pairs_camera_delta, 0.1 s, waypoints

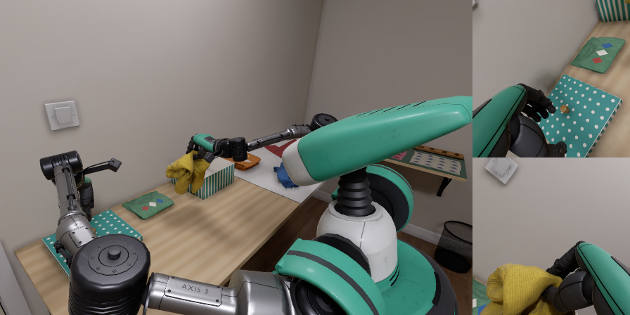R -167 -7 923, -55 51 66, -56 -81 16, 2, tips 16 37 124, 22 54 127, 3 54 128, -13 48 122, -27 49 109. L -421 151 717, -5 91 41, 45 38 -81, 46, tips 15 -16 124, 21 -78 125, 4 -78 125, -12 -78 122, -28 -80 109. Base. Camera 648, 5 -91 -41

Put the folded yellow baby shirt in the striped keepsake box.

R: position x=-1 y=+1 z=+1 rotation rx=+0.0 ry=+0.0 rz=+0.0 grip=-1 thumb thumb_x=+6 thumb_y=+42 thumb_z=-25 index index_x=-4 index_y=-29 index_z=-14 middle middle_x=+2 middle_y=-18 middle_z=-10 ring ring_x=+0 ring_y=-1 ring_z=-1 little little_x=-1 little_y=+0 little_z=+0 | L: position x=-1 y=+1 z=+1 rotation rx=+0.5 ry=+0.5 rz=+0.4 grip=-1 thumb thumb_x=+0 thumb_y=+0 thumb_z=+0 index index_x=+0 index_y=+0 index_z=+0 middle middle_x=+0 middle_y=+0 middle_z=+0 ring ring_x=+0 ring_y=+1 ring_z=+0 little little_x=+0 little_y=+0 little_z=+0 | base forward=+61 left=+0 turn_left=-0.1
